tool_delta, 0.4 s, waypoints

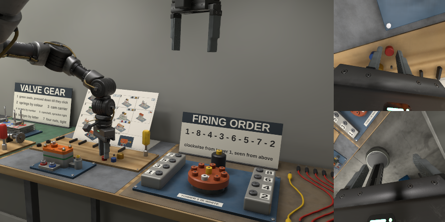R 59 -2 681, 0 100 0, 61 0 -79, 110. L -252 458 1178, 0 100 0, -61 -1 79, 35. Camera 484, 1 22 98, 100 -3 0

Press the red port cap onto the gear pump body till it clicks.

R500500500 L500499510500500500500
